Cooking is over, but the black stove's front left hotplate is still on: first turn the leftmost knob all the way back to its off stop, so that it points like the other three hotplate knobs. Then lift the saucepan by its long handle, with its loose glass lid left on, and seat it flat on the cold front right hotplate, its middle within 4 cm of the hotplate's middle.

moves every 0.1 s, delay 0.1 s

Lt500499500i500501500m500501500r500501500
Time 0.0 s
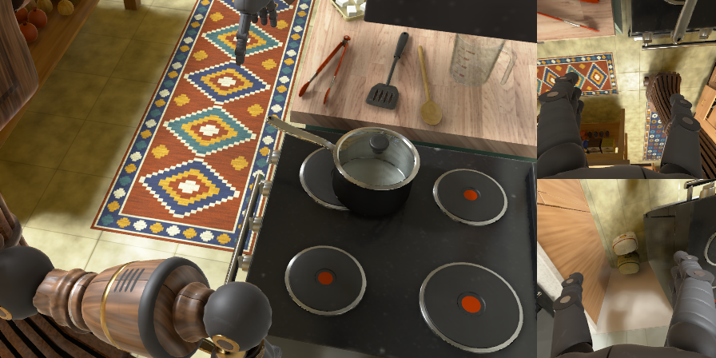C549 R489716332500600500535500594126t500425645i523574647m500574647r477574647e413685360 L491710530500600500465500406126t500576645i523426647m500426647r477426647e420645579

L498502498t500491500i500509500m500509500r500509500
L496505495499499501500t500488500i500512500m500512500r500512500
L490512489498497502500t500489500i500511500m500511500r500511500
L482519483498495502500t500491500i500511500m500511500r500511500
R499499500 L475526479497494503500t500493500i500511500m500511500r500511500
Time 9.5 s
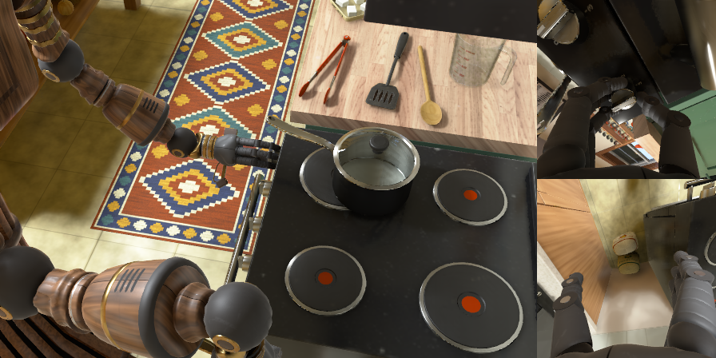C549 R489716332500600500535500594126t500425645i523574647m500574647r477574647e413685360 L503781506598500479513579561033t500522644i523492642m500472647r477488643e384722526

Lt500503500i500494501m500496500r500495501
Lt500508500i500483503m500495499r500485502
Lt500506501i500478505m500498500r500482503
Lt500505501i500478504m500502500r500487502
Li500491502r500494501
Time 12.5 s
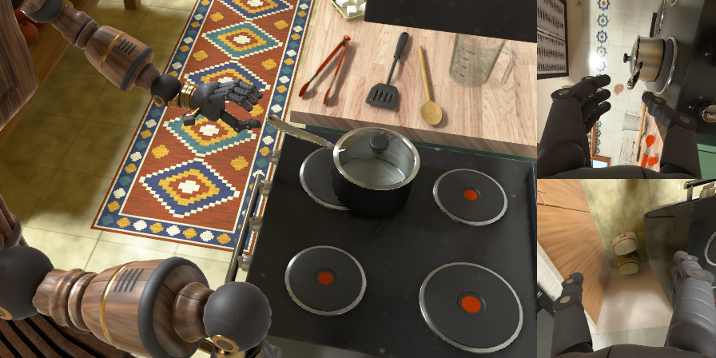C549 R489715332500600500535500594126t500425645i523574647m500574647r477574647e413685360 L491741503588487454511599493046t500532645i523469646m500469647r477469647e371704556

L526503486t500496500i500504500m500505500r500505500
L530504484501500499500t500495500i500505500m500506500
L531506484t500495500r500505500
L528506486t500496499i500502500m500502499r500502499
L524505488501501500500t500489497i500505499m500505498r500506498
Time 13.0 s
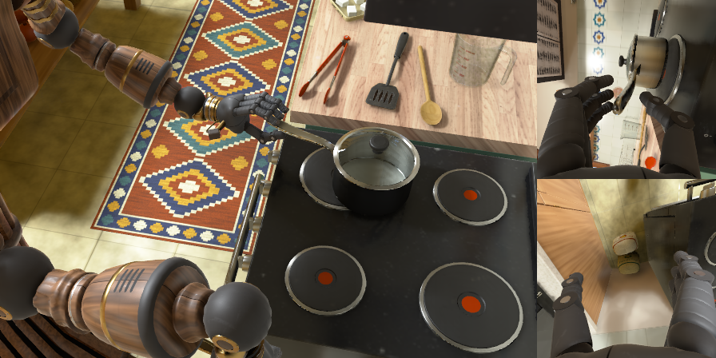C549 R489716332500600500535500594126t500425645i523574647m500574647r477574647e413685360 L506743495588486454512599494036t500528645i523473646m500474647r477474647e379713545

L519503490t500495500i500505500m500505500r500505500
L514502493
L510502495t500498502i500504501m500503501r500503501
L508501496t500497500i500504500m500504500r500503500
L504500497t500492498i500504499m500504499r500504499
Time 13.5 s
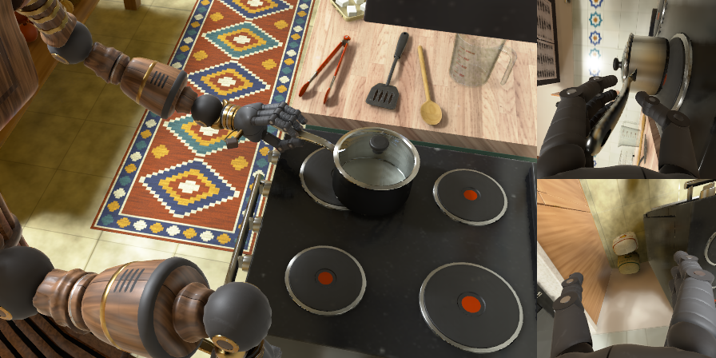C549 R489716332500600500535500594126t500425645i523574647m500574647r477574647e413685360 L515745490587486453512599494025t500522645i523479647m500479647r477480647e388718536

L502500499t500483493i500508497m500509497r500508497
Lt500481492i500509497m500509497r500509497
Lt500490495i500504498m500506498r500505498
Lt500490495i500505498m500509497r500505498
Lt500488493i500505498m500512495r500505498
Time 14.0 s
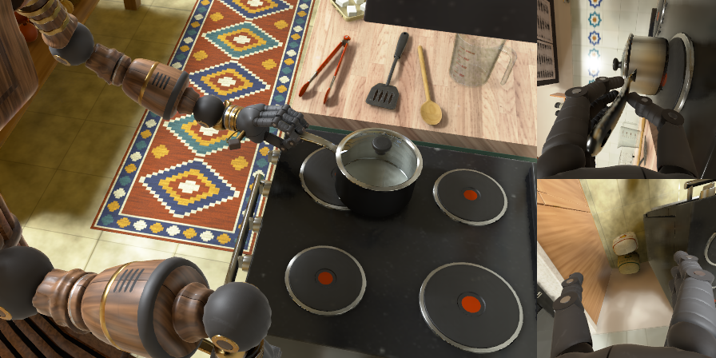C549 R489716332500600500535500594126t500425645i523574647m500574647r477574647e413685360 L516745490587487453512599494009t500509640i523488644m500482646r477488644e389718536

L499499500499500498500t500485493i500508498m500516495r500509498
L499498500498500497500t500485493
L500496500498500496500i500505499m500516495
L500493500498500496500t500484492i500503500m500517495r500503500
L500489500498500496500t500482491i500503500m500517494r500502500
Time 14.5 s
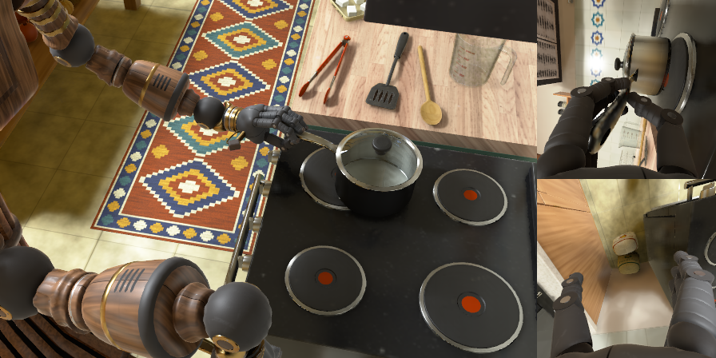C549 R489716332500600500535500594126t500425645i523574647m500574647r477574647e413685360 L516745490587484454515599493007t500509641i523496641m500484646r477497642e389718535

L499486500m500516494
L499485499t500480489
L499485499
L499489499t500478488m500513496
L499491499497500495500
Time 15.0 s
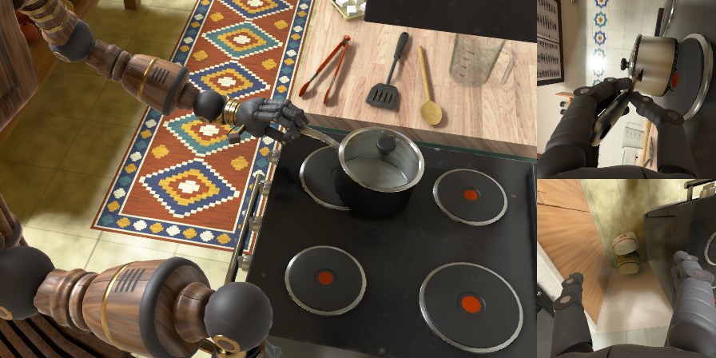C549 R489716332500600500535500594126t500425645i523574647m500574647r477574647e413685360 L516739490587484454514599493008t500513643i523498641m500487645r477499642e388717538

L500494500497500494500t500476487m500511496
hold
L499497499498500495500
hold
L499496500497500495500
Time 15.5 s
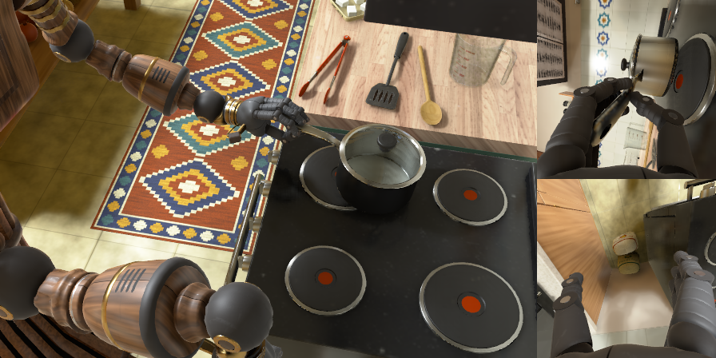C549 R489716332500600500535500594126t500425645i523574647m500574647r477574647e413685360 L516738490587481454517598492008t500513643i523498641m500487645r477499642e388717537

hold
hold
hold
hold
L498496499
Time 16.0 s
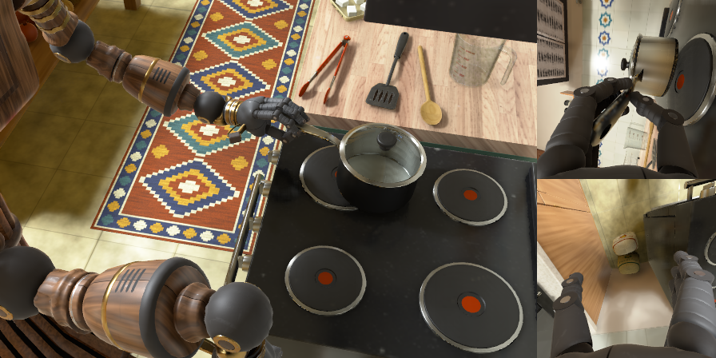C549 R489716332500600500535500594126t500425645i523574647m500574647r477574647e413685360 L516738490587480454518598491008t500513643i523498641m500487645r477499642e388717537

L497495499
hold
hold
Lt500475486m500510497
hold
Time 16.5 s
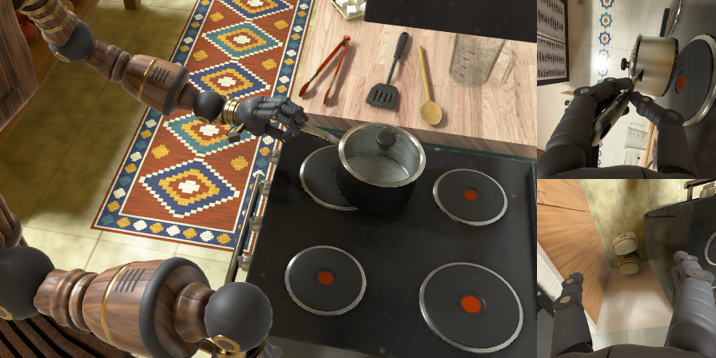C549 R489716332500600500535500594126t500425645i523574647m500574647r477574647e413685360 L516738490587480454518598491008t500513643i523498641m500487645r477499642e388717537

L499496499
L499493498
L497491494498501495500
L494492486498502494500
L491494477497504494500
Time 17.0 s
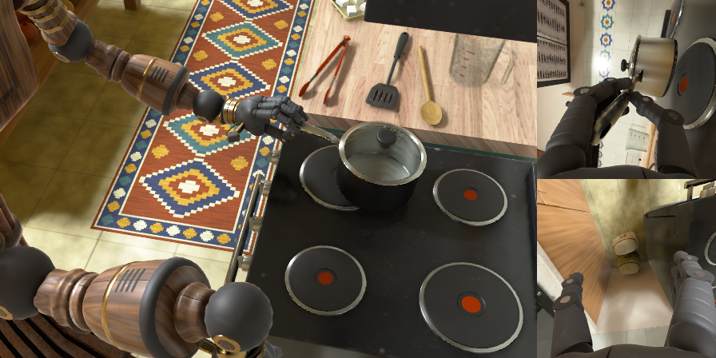C549 R489716332500600500535500594126t500425645i523574647m500574647r477574647e413685360 L515736488586479453519598491008t500513643i523498641m500486646r477499642e388717537

L489498469497505494500
L489499463498506494500
L489499459498507495500
L489497457498507496500
L489497457498507496500
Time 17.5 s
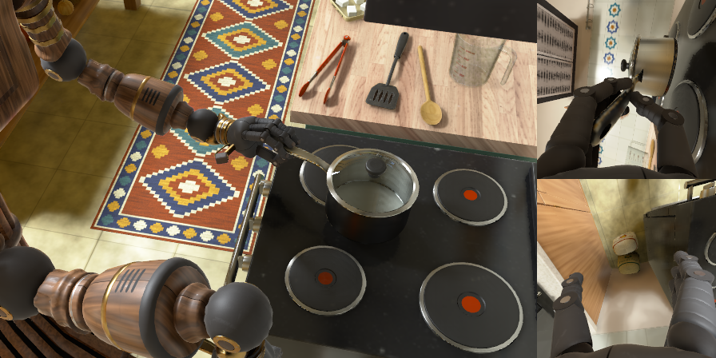C549 R489716332500600500535500594126t500425645i523574647m500574647r477574647e413685360 L509736469580476445521597488008t500513643i523498641m500486646r477499642e385722527

L490497457498507496500
L490497457498507496500
L490497459498507497500
L491499463498507497500
L493502469498506497500t500475485m500509498
